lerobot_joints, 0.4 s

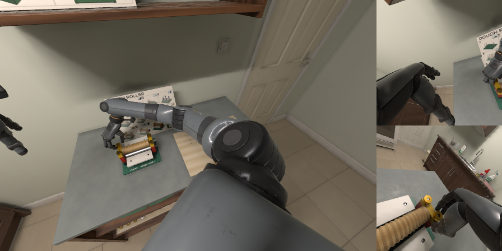R joints 52 35 -42 61 91 -74 -68, 648 -150 132, 0 0 -100, 2 100 0, 29, tips 17 24 123, 26 69 125, 6 70 125, -13 40 67. L joints 92 57 -67 92 -107 79 -124, 604 57 431, 0 0 -100, -100 0 0, 96, tips 17 13 122, 29 -106 123, 6 -107 125, -18 -107 121. Torso joints 756. Base. Head -53 47. Camera 98 -64 711, 41 -54 -73, -80 -61 0
{"right_j1.pos": 52.0, "right_j2.pos": 34.8, "right_j3.pos": -41.9, "right_j4.pos": 61.4, "right_j5.pos": 91.4, "right_j6.pos": -73.9, "right_j7.pos": -68.2, "right_grip.pos": 31, "right_thumb_x.pos": 16.8, "right_thumb_y.pos": 23.9, "right_thumb_z.pos": 123.4, "right_index_x.pos": 25.6, "right_index_y.pos": 69.5, "right_index_z.pos": 124.8, "right_middle_x.pos": 5.6, "right_middle_y.pos": 70.1, "right_middle_z.pos": 124.6, "right_ring_x.pos": -13.1, "right_ring_y.pos": 40.3, "right_ring_z.pos": 66.5, "left_j1.pos": 92.1, "left_j2.pos": 57.4, "left_j3.pos": -66.9, "left_j4.pos": 92.0, "left_j5.pos": -107.4, "left_j6.pos": 79.1, "left_j7.pos": -124.0, "left_grip.pos": 100, "left_thumb_x.pos": 16.9, "left_thumb_y.pos": 12.6, "left_thumb_z.pos": 122.0, "left_index_x.pos": 29.1, "left_index_y.pos": -106.0, "left_index_z.pos": 123.5, "left_middle_x.pos": 5.6, "left_middle_y.pos": -106.9, "left_middle_z.pos": 124.6, "left_ring_x.pos": -18.0, "left_ring_y.pos": -107.0, "left_ring_z.pos": 121.0, "t1.pos": 756.1, "forward.pos": 0.0, "left.pos": 0.0, "turn_left.pos": 0.0, "pan.pos": -52.7, "tilt.pos": 47.0}

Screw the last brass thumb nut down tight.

{"right_j1.pos": 59.2, "right_j2.pos": 28.5, "right_j3.pos": -42.5, "right_j4.pos": 45.6, "right_j5.pos": 94.6, "right_j6.pos": -84.0, "right_j7.pos": -86.5, "right_grip.pos": 31, "right_thumb_x.pos": 15.9, "right_thumb_y.pos": 23.3, "right_thumb_z.pos": 123.4, "right_index_x.pos": 25.2, "right_index_y.pos": 70.1, "right_index_z.pos": 124.8, "right_middle_x.pos": 5.6, "right_middle_y.pos": 70.1, "right_middle_z.pos": 124.7, "right_ring_x.pos": -13.2, "right_ring_y.pos": 40.6, "right_ring_z.pos": 66.2, "left_j1.pos": 92.2, "left_j2.pos": 57.2, "left_j3.pos": -67.0, "left_j4.pos": 92.0, "left_j5.pos": -107.4, "left_j6.pos": 79.2, "left_j7.pos": -123.9, "left_grip.pos": 100, "left_thumb_x.pos": 16.8, "left_thumb_y.pos": 12.6, "left_thumb_z.pos": 122.0, "left_index_x.pos": 29.1, "left_index_y.pos": -106.0, "left_index_z.pos": 123.5, "left_middle_x.pos": 5.6, "left_middle_y.pos": -106.9, "left_middle_z.pos": 124.6, "left_ring_x.pos": -18.0, "left_ring_y.pos": -107.0, "left_ring_z.pos": 121.0, "t1.pos": 756.1, "forward.pos": 0.0, "left.pos": 0.0, "turn_left.pos": 0.0, "pan.pos": -52.7, "tilt.pos": 47.0}
